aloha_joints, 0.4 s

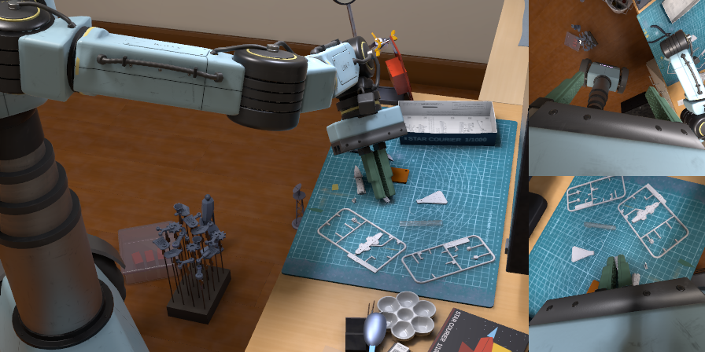R joints 80 38 -106 80 60 -99 143, 488 -381 20, -7 -65 -76, -99 10 0, 6. L joints 127 -3 -98 64 -53 98 -113, 417 -66 390, 0 0 -100, 0 -100 0, 110. Torso joints 173. Camera -101 -1281 899, 31 72 -62, 89 -44 -7
[2.208, -0.049, -1.706, 1.117, -0.927, 1.709, -1.974, 1.00, 1.390, 0.664, -1.844, 1.398, 1.052, -1.736, 2.499, 0.05, 0.173]

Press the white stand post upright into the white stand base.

[2.208, -0.048, -1.706, 1.118, -0.927, 1.709, -1.974, 1.00, 1.403, 0.670, -1.839, 1.409, 1.061, -1.747, 2.470, 0.00, 0.173]
